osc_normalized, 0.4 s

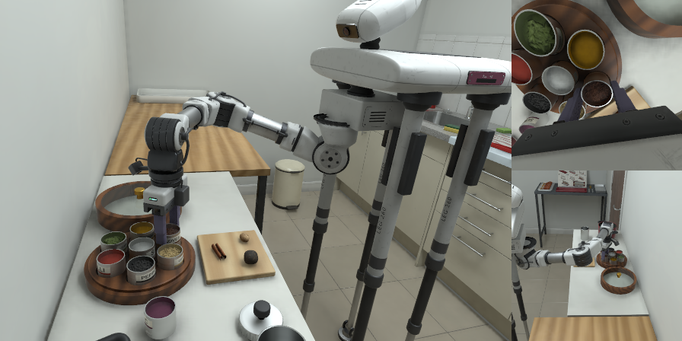R 742 142 63, 0 1 -100, -58 -82 0, 51. Base. Camera 827 805 485, -37 -85 -38, -93 37 7

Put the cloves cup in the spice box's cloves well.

[0.003, -0.001, -0.050, 0.000, 0.000, 0.000, -0.20, 0.000, 0.000, 0.000]
